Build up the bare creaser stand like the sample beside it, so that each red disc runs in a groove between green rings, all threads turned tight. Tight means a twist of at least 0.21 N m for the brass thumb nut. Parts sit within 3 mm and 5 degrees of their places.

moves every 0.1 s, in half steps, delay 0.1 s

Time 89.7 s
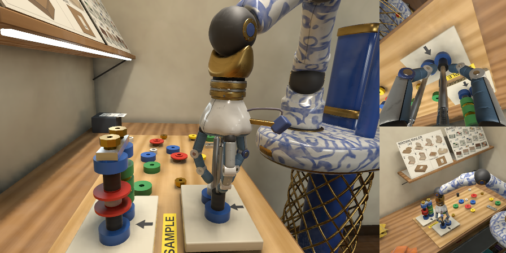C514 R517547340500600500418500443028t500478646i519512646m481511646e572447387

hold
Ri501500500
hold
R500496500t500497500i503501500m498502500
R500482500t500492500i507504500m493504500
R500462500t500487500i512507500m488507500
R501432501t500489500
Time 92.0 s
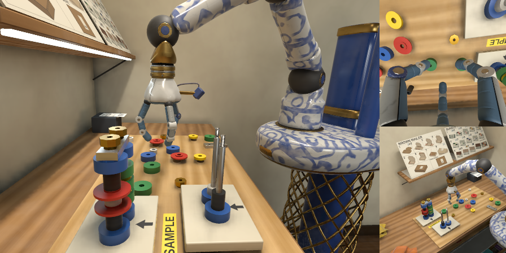C514 R483543388501600500448500414057t500463647i532519646m468518647e554443407

R460558556500482503500
R476552535500488500500e469528503
R489542517500494500500
R497526503
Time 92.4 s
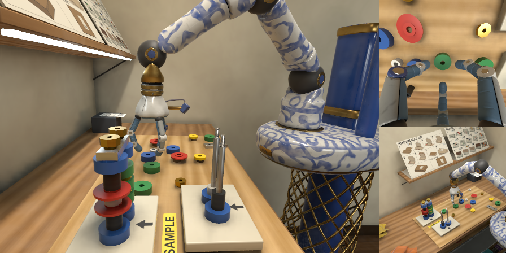C514 R475555398501600500458500409057t500463647i532519646m468518647e544449411

R500514500
hold
hold
hold
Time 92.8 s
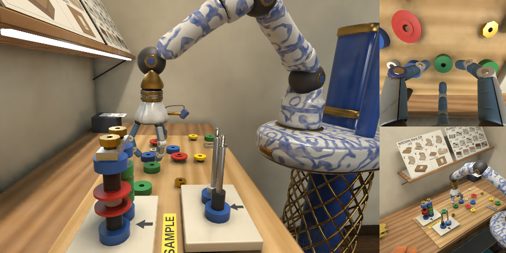C514 R475557398500600500458500409057t500463647i532519646m468518647e543451410

hold
R500510500
R500522500
R500534500
R500540500t500502500i498499500m502499500
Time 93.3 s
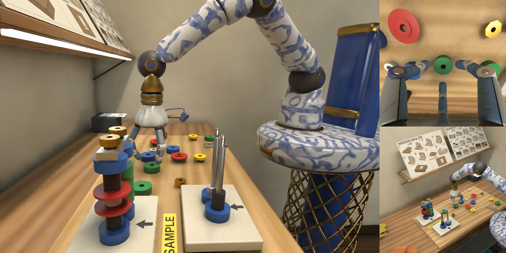C514 R475561398500600500458500409057t500463647i532519646m468518647e542452410

R500534500t500504499i495497499m505497499
R500522500t500502500i499499500m502499500
R500510500t500505499i495497499m506496498
Rt500500501i501500500m499501500
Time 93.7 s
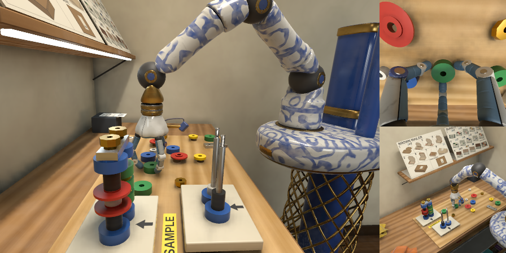C514 R475567398500600500458500409051t500466646i529517646m471517646e540455409

Rt500499500
Rt500501501i499499501m498501501
Rt500505500i497498501
hold
